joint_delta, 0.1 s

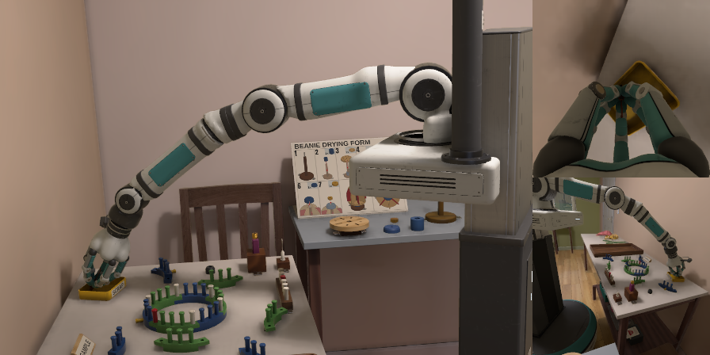R joints -15 88 39 -1 23 -165, 860 218 724, 48 12 -87, -87 1 -48, 6, tips 0 -10 146, 10 -3 146, 6 9 146, -7 9 146, -10 -3 146. Torso joints 714. Base. Camera -321 1466 1339, 46 -86 -22, -88 -46 -5

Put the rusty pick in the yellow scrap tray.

R500502497500500500501t500499500i501500500m500501500r500501500l499500500 B500500500
